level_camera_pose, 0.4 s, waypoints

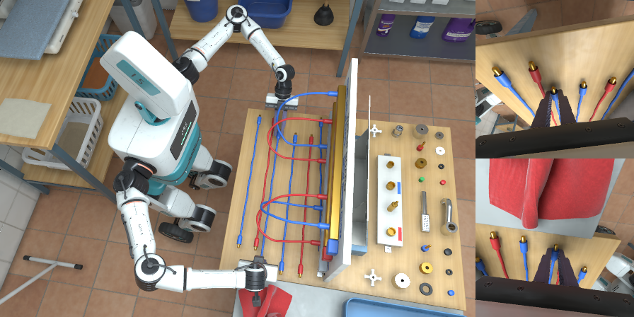R -29 1355 219, 6 94 33, -99 0 17, 16. L 63 1354 756, -10 82 -56, 99 1 -17, 16. Base. Camera 2159, -7 90 43, 100 8 0
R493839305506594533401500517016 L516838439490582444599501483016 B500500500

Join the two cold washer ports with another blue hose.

R474833310506594533401500517000 L496833444490582444599501483000
